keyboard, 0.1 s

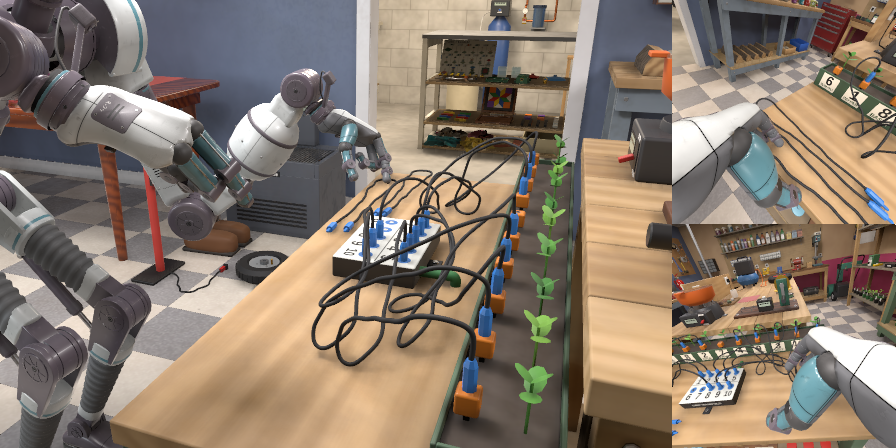R -148 213 662, 39 76 52, 81 -1 -59, 50, tips 21 9 154, 21 106 155, 9 55 93. L 75 380 1268, 22 75 -63, -80 -23 -55, 49, tips 21 -10 153, 22 -104 155, 9 -54 93. Base. Camera 409, 0 37 93, 100 0 0

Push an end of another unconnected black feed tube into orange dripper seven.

R> x1 L> d4 w10
